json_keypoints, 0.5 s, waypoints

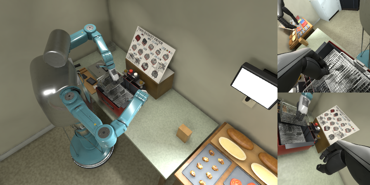R 441 -319 1132, 0 0 -100, 64 77 0, 18, tips 16 30 125, 22 63 125, 4 63 125. L 355 3 1049, -6 22 -97, -24 94 23, 0, tips 15 -40 123, 21 -51 124, 4 -51 124. Base. Camera 107 -951 2139, 27 56 -78, 89 -45 -1
{"right": {"points": [441.3, -319.1, 1252.1, 429.4, -333.8, 1132.1, 453.6, -304.8, 1132.1], "thumb": [15.6, 30.3, 124.7], "index": [21.6, 63.0, 125.5], "middle": [3.7, 62.9, 124.9]}, "left": {"points": [362.6, -23.4, 1166.2, 353.1, 12.2, 1051.6, 357.8, -6.7, 1047.0], "thumb": [15.5, -39.8, 123.4], "index": [20.7, -51.5, 124.2], "middle": [3.8, -50.9, 124.5]}, "base": [0.0, 0.0, 0.000]}

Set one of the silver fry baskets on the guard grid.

{"right": {"points": [441.6, -319.2, 1251.8, 429.4, -334.2, 1131.8, 454.1, -304.7, 1131.8], "thumb": [15.7, 29.7, 123.5], "index": [21.6, 63.5, 125.2], "middle": [4.2, 63.2, 124.6]}, "left": {"points": [362.5, -23.4, 1096.2, 353.1, 12.2, 981.6, 357.8, -6.7, 977.1], "thumb": [21.5, -84.8, 92.4], "index": [18.6, -24.3, 107.8], "middle": [5.8, -32.0, 111.6]}, "base": [0.2, -0.5, 0.000]}
